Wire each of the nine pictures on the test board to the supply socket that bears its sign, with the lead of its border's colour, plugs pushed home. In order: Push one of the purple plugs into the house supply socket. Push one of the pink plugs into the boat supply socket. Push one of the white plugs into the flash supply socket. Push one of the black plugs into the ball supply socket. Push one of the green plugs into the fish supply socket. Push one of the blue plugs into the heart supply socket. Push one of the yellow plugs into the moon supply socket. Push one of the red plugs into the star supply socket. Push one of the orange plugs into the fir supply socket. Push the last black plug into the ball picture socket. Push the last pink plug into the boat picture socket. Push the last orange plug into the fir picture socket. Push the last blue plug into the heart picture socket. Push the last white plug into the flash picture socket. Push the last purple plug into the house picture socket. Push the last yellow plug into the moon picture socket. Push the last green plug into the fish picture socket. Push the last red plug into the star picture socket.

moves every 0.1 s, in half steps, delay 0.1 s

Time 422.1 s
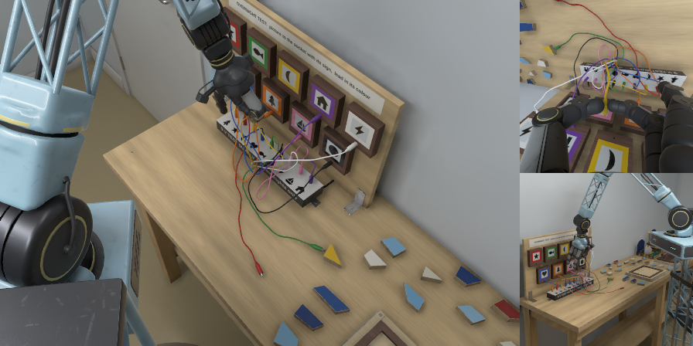C553 R496720470534594494443526578004t500484659i530592677m500511661r470592677e455552423

Rt500510493i500496502m500483489r500496502
R501500497i500500499r500500499
Ri500503499r500503499
hold
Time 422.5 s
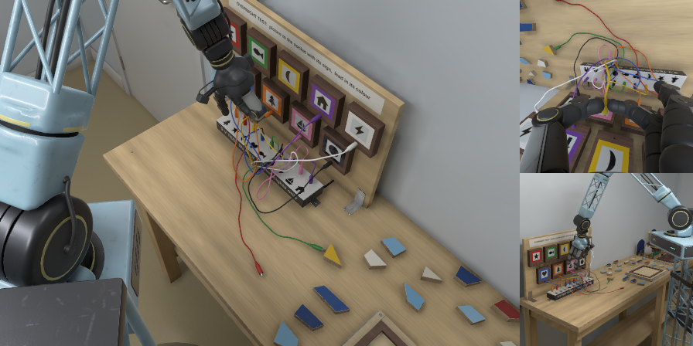C553 R496720469534594494443526578004t500484659i530592677m500511661r470592677e455552423

Ri500503499r500503499
hold
R503500505499498498500
R524506532498488494500
R547512560499478491500
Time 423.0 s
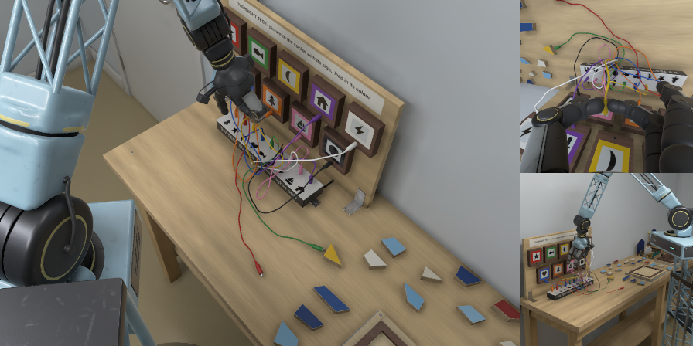C553 R498720472536593495441527576004t500484659i530594677m500511661r470593677e454553424

R556514571499476491500
R553510561498482494500t500512492i500501499m500480487r500501499
R538506542499488496500t500514491m500477484e520524513
R525502527i500499500m500478485e514516507
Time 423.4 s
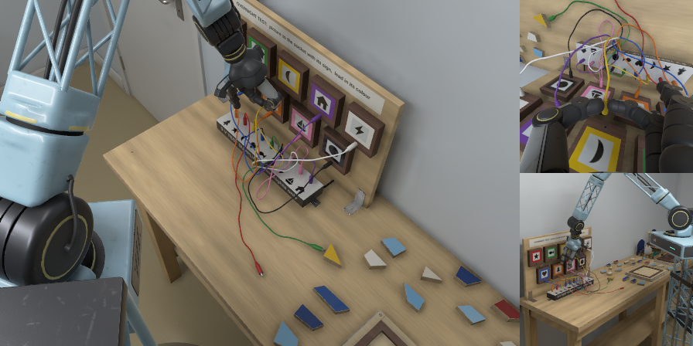C553 R508723484540591498433531567004t500484659i530594676m500511661r470594676e459560429

R513500513t500512492m500481487r500499501e504506502
R504498507502498499500t500510493m500483489e498502501
Ri500500501r500499501e498500501
R500500500i500501500
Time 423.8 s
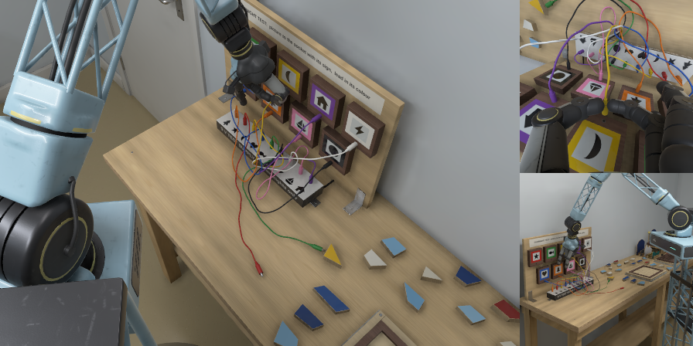C553 R510723486541591499432531566004t500484659i530593676m500511661r470594677e459561429

hold
hold
Rr500501499
hold
R497498499
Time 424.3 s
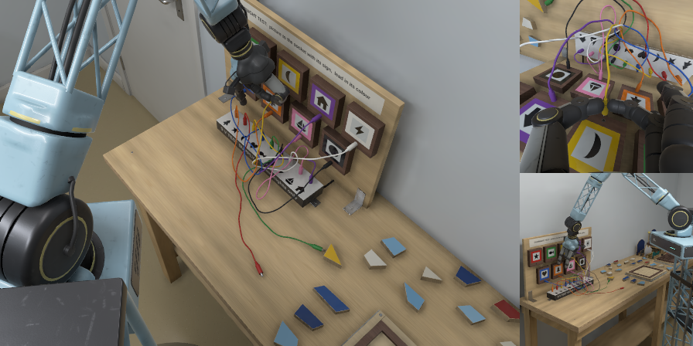C553 R510723486541591500432531566004t500484659i530594676m500511661r470594676e459561429

hold
hold
R500498500
hold
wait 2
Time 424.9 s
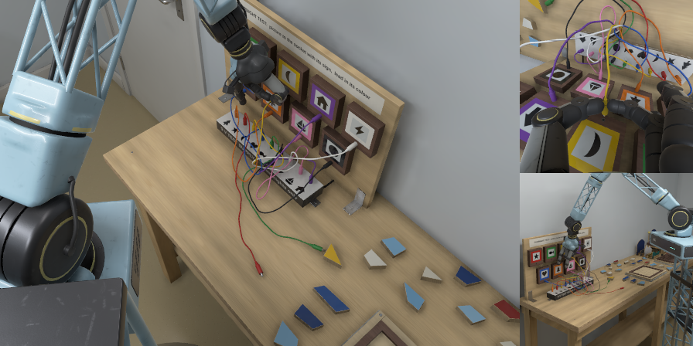C553 R510722486541591500432531566004t500484659i530594676m500511661r470594676e459561429

R505500504498506504500
R509500511497512507500
R514502514498510508500t500511493m500482488
R513502513498506508500t500510494m500483489
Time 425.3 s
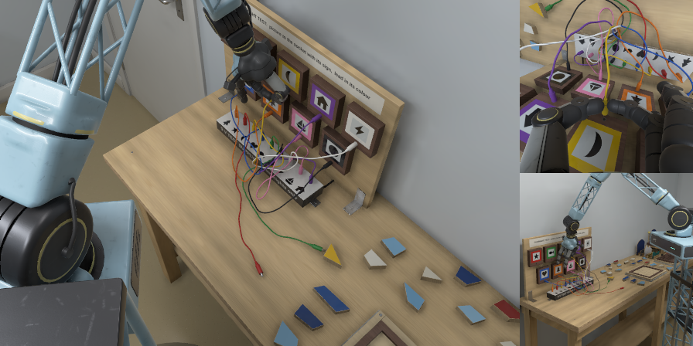C553 R512723488538592496435530570004t500484659i530594676m500511661r470594676e464563428

R511500509
R510498508
R506500506
R506500506
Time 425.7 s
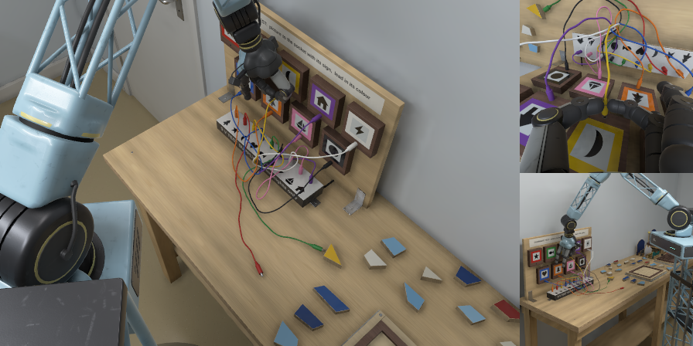C553 R513723489536593495435529570004t500484659i530594676m500511661r470594676e468564428

R505500504
R505500504
R505500504
R506498506
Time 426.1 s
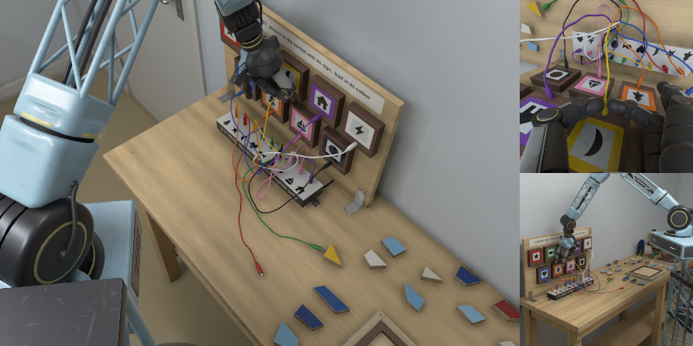C553 R514723490536593495435529570004t500484659i530594676m500511661r470594676e468565428

Rt500513492m500480487
Rt500515490m500477484
R504500502t500516489m500475482
Rt500518487m500472479
Rt500521485m500468475
R503500505
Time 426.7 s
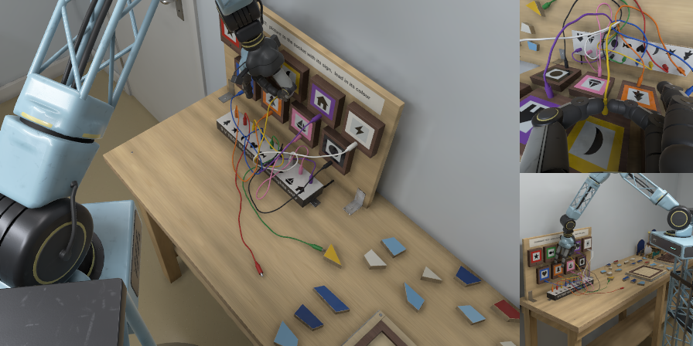C553 R514723490536593495435529570004t500484659i530594676m500511661r470594676e468565428

R502500506500498500500
R503500508500496500500
R505500511500496500500
R508500512500496500500
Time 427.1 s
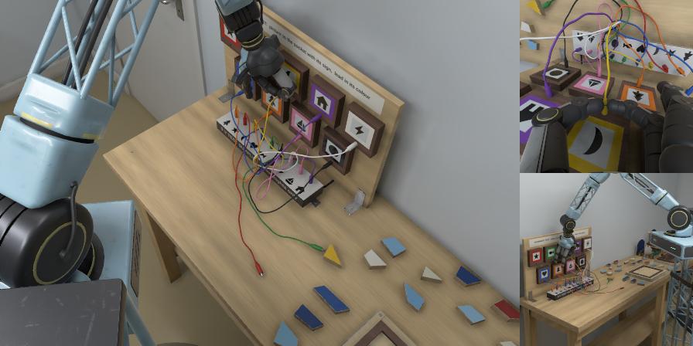C553 R515723491536593495434529569004t500484659i530594676m500511661r470594676e469565428

R508500512498494501500
R510502515
R513502516
hold
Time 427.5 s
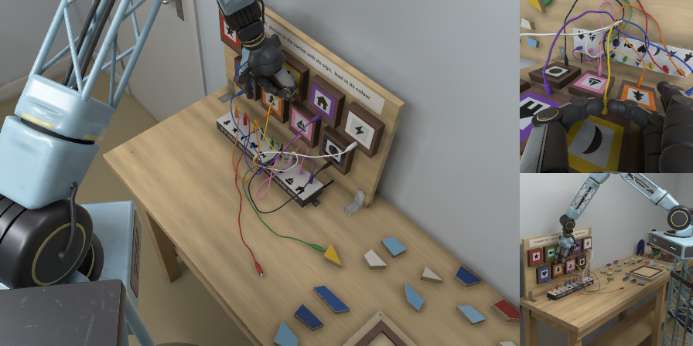C553 R516723491535593495432529567004t500484660i530594676m500510661r470595676e470566428

R504502509
R500500507
R498500504
R497500502
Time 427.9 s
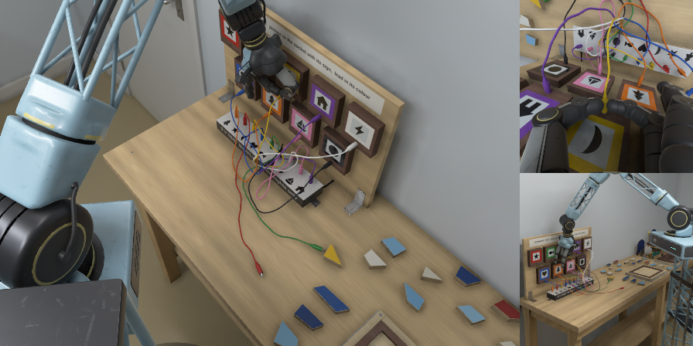C553 R516723491536593496431529566004t500484660i530594676m500510661r470595676e470566428

hold
hold
R496498505t500519486m500474480r500499501
Rt500516489i500499500m500478485r500498501
R497496507t500513491m500483489
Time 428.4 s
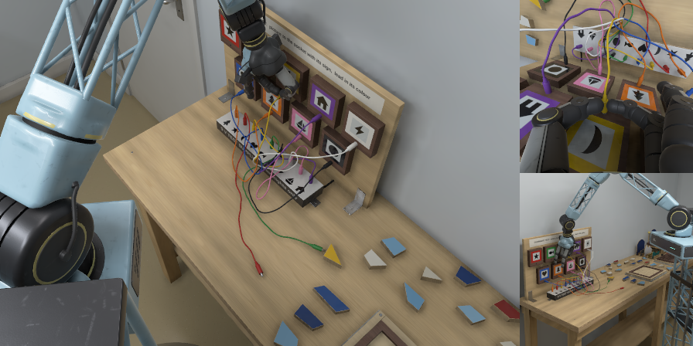C553 R516723491535593495431529567004t500484660i530594677m500510661r470595676e470566428

R497496507t500511492m500485491r500499501
R497496507t500510493i500501500m500487492
R497496507t500509493m500489493
Rt500509494m500490494
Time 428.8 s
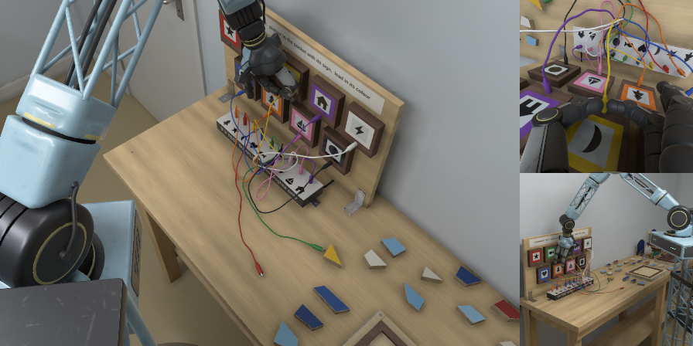C553 R515723491535593495431529567004t500483660i530594676m500510661r470594677e470566428

hold
R499496506503502501500t500508495m500491495r500500499
hold
hold
R499498503t500506496m500494496r500501500
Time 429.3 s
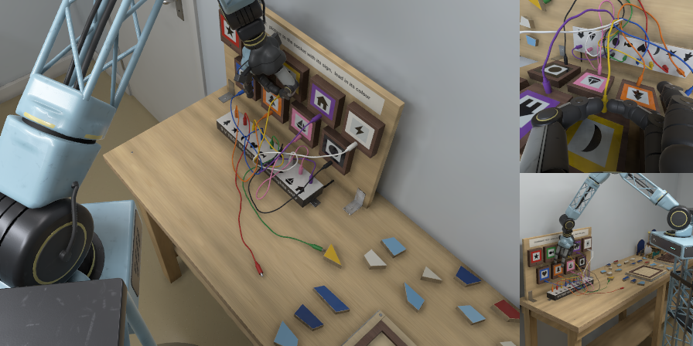C553 R515723492535593495432529567004t500483660i530594677m500510661r470593676e470566428

R501500502500500500500t500502499m500498499
Rt500499500m500501500r500500501
R498500501r500499500
R496502498505502497500t500498500m500501500
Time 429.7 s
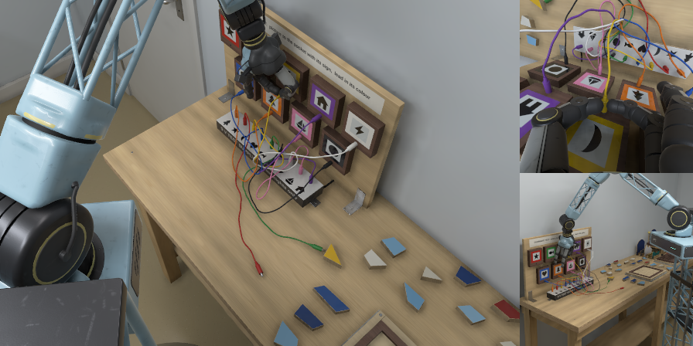C553 R515723492535593495431530566005t500483659i530594677m500511661r470595677e470566428

R494504494506500494500t500498500m500502500
R490506492506498491500t500496500m500504500
R489506491504498492500t500494500i500510495m500508500r500511495
Rt500495499i500517491m500508499r500520489
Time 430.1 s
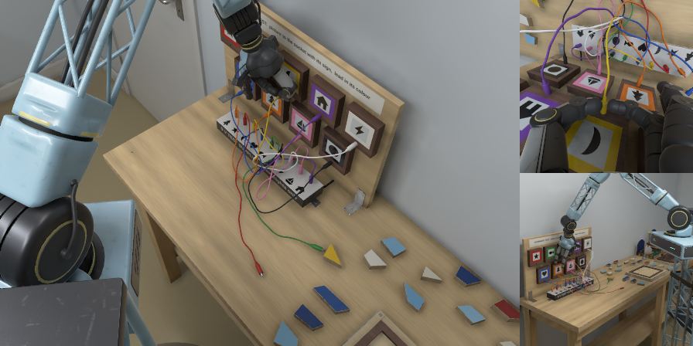C553 R514724490540592499432530567013t500479659i530596676m500515661r470596675e464564430

R498500497501500497500t500498499i500517490
R502500499t500500499i500516489r500516490
Ri500514489r500512492
Rt500504500i500512491m500498500r500510492
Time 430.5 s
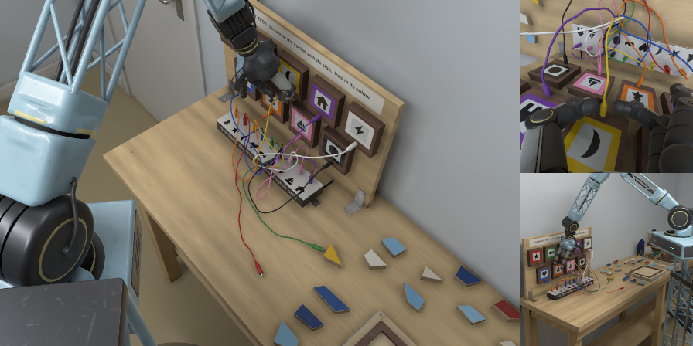C553 R514724490541591499432531567020t500477658i530615664m500520660r470617663e462564430

R499502496t500506500m500495500
R497502492m500495500r500503497
R497502495502500499500t500504500m500495500
R499500498t500503500m500495500
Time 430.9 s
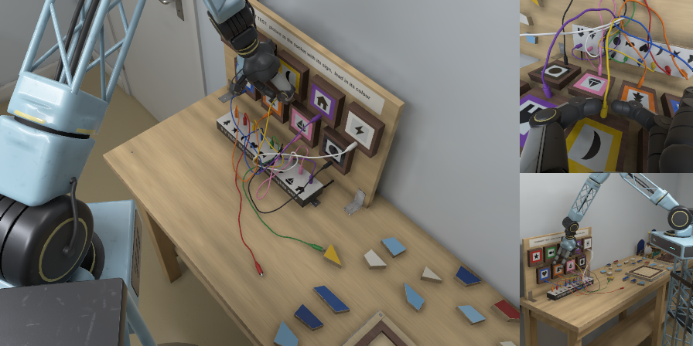C553 R514724489541591499432531567011t500482658i530625657m500516660r470621660e461564430

Rt500503500m500495500
Rt500504500m500495500
Rt500505499m500495500
Rt500505499m500496500
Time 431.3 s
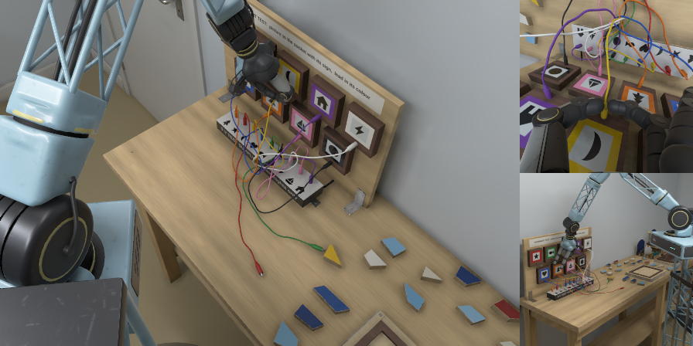C553 R514724489541591500433530567002t500485659i530625657m500510660r470621660e461564430

R499498503t500505499m500500499
Rt500502498m500496497r500503497
R499496506t500504497i500497503m500492496r500500499
R500496507i500494505m500491496r500498502
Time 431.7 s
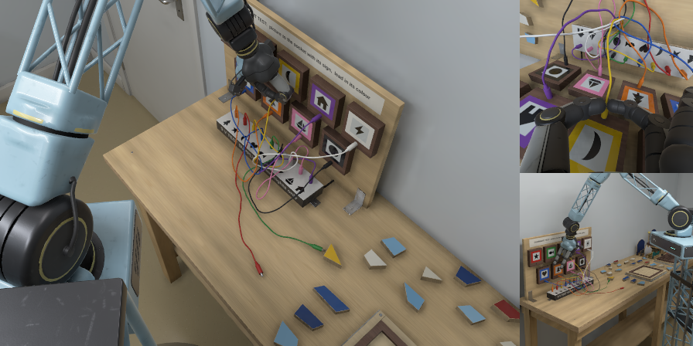C553 R513724489541591500433531567000t500487659i530624657m500510660r470620661e461564430

R503498508t500505496i500493506m500491495r500497502
R506498508500500500500t500506496i500494505m500490495r500498502
Rt500507496i500493505r500498501
Rt500507495i500494504m500489494r500499501
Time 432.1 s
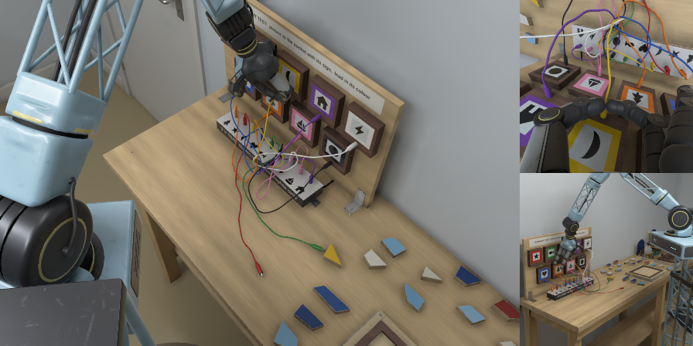C553 R513724489541591499433531567000t500486659i530616664m500509660r470614666e461564430

Rt500508495i500494504r500498502
Ri500492505m500488493r500495504
Rt500509494m500487492r500498502
Rr500502499
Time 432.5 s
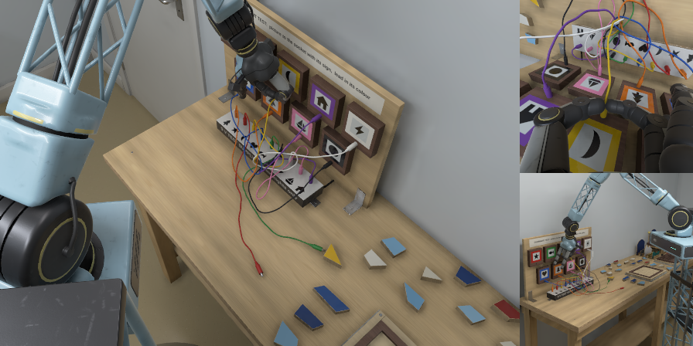C553 R513724489541591499433531567000t500486659i530607670m500509660r470610669e461564430

Rt500510494i500499500m500486492r500504497
R507498510i500502499m500485491r500504497
R509498511t500511493i500503498m500484490
R513498513
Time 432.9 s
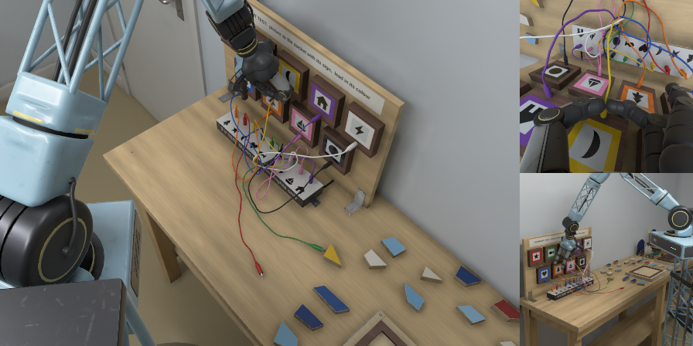C553 R513724490541591499433531567000t500486659i530607670m500509660r470613667e462564431

R514498514t500512492m500483489
R515498516
R513500513t500513492i500499501m500482488r500501499
hold
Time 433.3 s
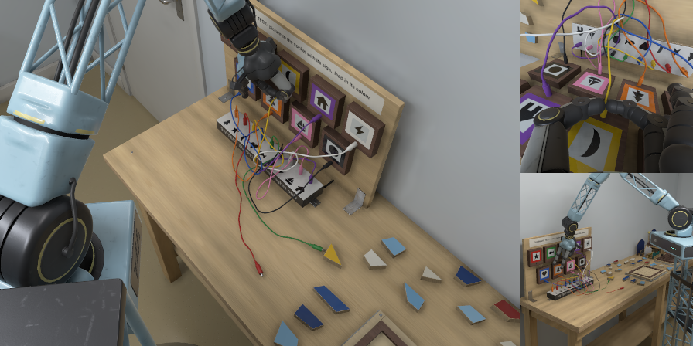C553 R514724490541591499433531568000t500486659i530608669m500509660r470614666e462565431

Rt500513491i500498501m500480487r500501499
R508498509
R503498505t500514491i500498501m500479486r500502498e505498497
R502498503
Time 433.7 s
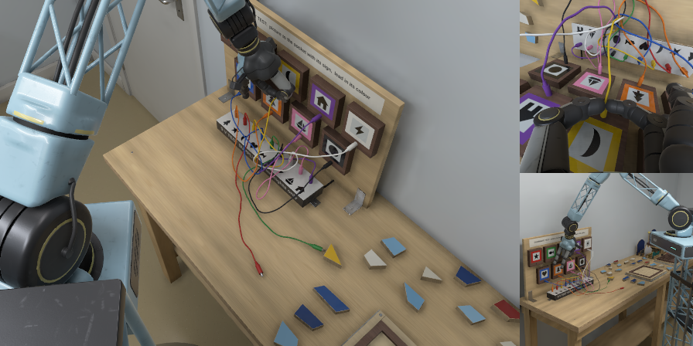C553 R514724490541591499433531568000t500486659i530606670m500509660r470611668e462564430

Rt500515490i500498501m500478485r500503498
Rt500516489i500498501m500477484r500504497
hold
Ri500499501m500476483
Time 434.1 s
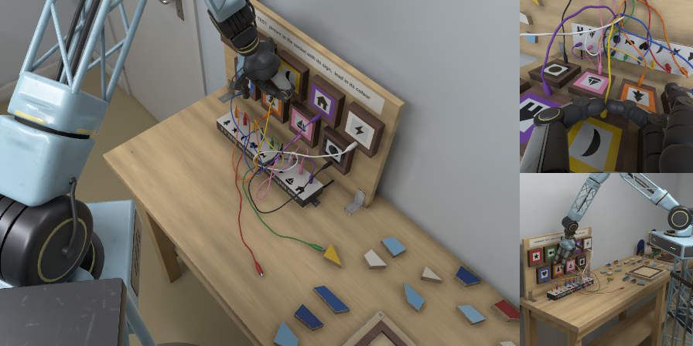C553 R514724490541591499433531567000t500486659i530604671m500509660r470612668e463564430

Rt500511492i500504498m500484489r500504497
Rt500501497i500513491m500498496r500509493
Rt500493498i500516489m500509499r500511491
Rt500492499i500515489m500511500r500509492
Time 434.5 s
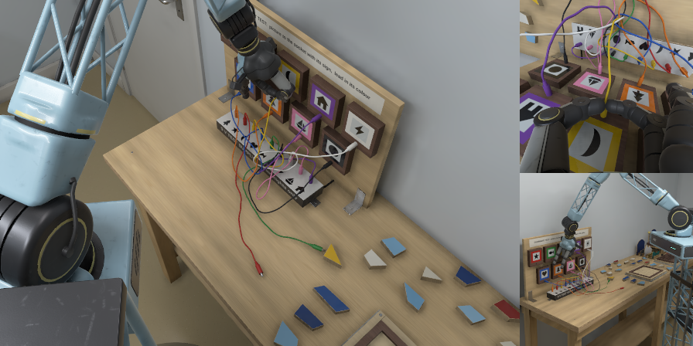C553 R514724490541591499433531567000t500486658i530612667m500509659r470618663e463564430

Rt500492500i500510492m500511501
R501500502t500494501m500505501r500502498
Rt500498500m500501500
Rt500501500
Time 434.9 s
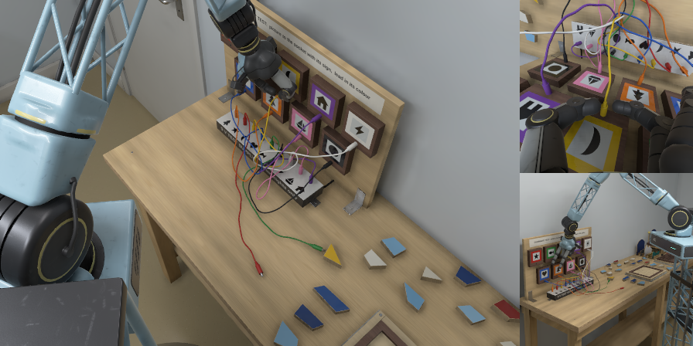C553 R514724491541591500433531567019t500478657i530625657m500520660r470625657e463564430

Rm500499500
R499498498
R497496499
R494494499
R489486498
